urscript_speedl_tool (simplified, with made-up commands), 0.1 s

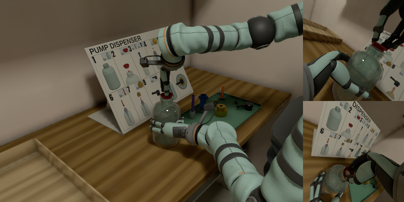R 37 332 727, 0 100 0, -3 0 100, 22, tips 12 21 105, 20 56 106, 6 56 105. L 35 434 716, -24 24 94, 97 -1 25, 81, tips 13 18 99, 18 -81 106, 4 -81 107. Base. Camera 513, -1 45 89, 100 2 0

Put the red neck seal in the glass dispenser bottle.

right: speedl(in_tool([-0.003, -0.006, 0.005, 0.00, 0.00, 0.00]), a=5)
right: rq_move(191)
right: set_thumb([0.000, 0.000, 0.000])
right: set_index([0.000, 0.000, 0.000])
right: set_middle([0.000, 0.000, 0.000])
left: speedl(in_tool([0.000, 0.000, 0.000, 0.00, 0.00, 0.00]), a=5)
left: rq_move(27)
left: set_thumb([0.000, 0.000, 0.000])
left: set_index([0.000, 0.000, 0.000])
left: set_middle([0.000, 0.000, 0.000])
set_base([0.000, 0.000, 0.00])
